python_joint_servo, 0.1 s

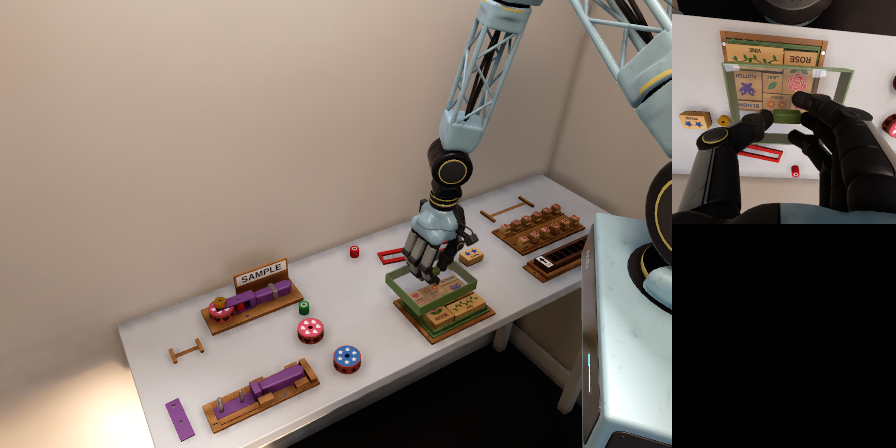R joints 57 55 13 122 -69 10 -33, 418 -359 121, 1 1 -100, 62 79 1, 35, tips 0 -26 176, 30 19 176, 0 32 179, -30 17 176. Torso joints 777. Base. Camera 302 582 915, 29 -76 -59, -94 -35 0
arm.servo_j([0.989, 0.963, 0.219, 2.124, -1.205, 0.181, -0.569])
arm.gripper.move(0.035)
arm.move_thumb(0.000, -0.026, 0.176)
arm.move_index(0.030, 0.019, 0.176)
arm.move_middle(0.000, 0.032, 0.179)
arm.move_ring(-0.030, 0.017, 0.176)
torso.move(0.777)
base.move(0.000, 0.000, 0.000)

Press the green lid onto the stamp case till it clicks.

arm.servo_j([0.921, 0.972, 0.090, 2.154, -1.232, 0.074, -0.526])
arm.gripper.move(0.020)
arm.move_thumb(0.000, -0.015, 0.172)
arm.move_middle(0.000, 0.015, 0.175)
